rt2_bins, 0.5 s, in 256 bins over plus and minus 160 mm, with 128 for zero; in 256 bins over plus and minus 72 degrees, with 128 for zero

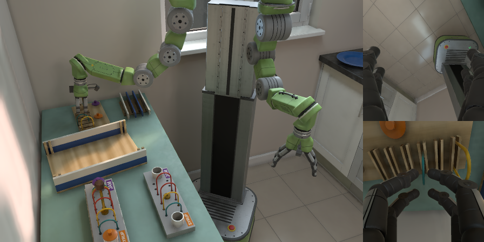R 269 -674 100, 9 -10 -99, 78 63 0, 12, tips 18 -14 146, 18 14 146, -18 15 147, -18 -15 147. L 371 377 128, 0 0 -100, 0 -100 0, 126, tips 18 74 147, 18 -74 147, -18 -74 147, -18 74 147. Base. Camera 1428 335 974, -78 -31 -55, -36 93 -1

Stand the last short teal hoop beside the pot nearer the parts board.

0 127 129 116 127 128 128 230 128 128 128 128 128 128 128 128 128 128 128 128 128 128 128 128 128 128 0 128 128 128 128 128 128 128 128 128 128 128 128 128 128 128
